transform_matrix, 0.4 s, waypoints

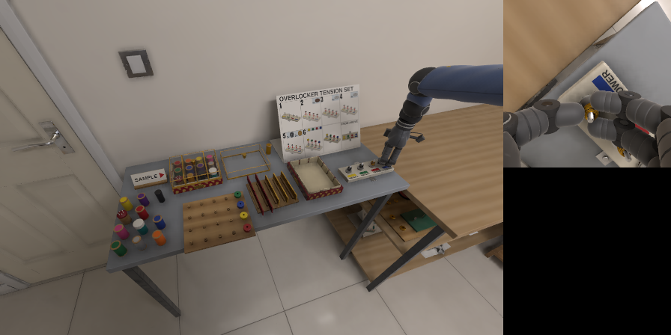R 876 -537 35, 1 0 -100, -92 39 -1, 4, tips 0 -14 158, 15 12 160, -15 12 160. Base. Head 4 43. Camera 140 -2 654, 72 6 -69, 7 -100 -1
matrix: -0.391 -0.920 0.013 0.876 -0.921 0.391 0.002 -0.537 -0.006 -0.011 -1.000 0.035; gripper: 0.004; thumb: 0.000 -0.014 0.158; index: 0.015 0.012 0.160; middle: -0.015 0.012 0.160
base: 0.000 0.000 0.000
head: 0.073 0.755

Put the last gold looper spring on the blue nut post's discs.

matrix: -0.391 -0.920 0.013 0.876 -0.920 0.391 0.002 -0.537 -0.006 -0.011 -1.000 0.035; gripper: 0.007; thumb: 0.000 -0.017 0.159; index: 0.015 0.014 0.160; middle: -0.015 0.014 0.160
head: 0.072 0.754
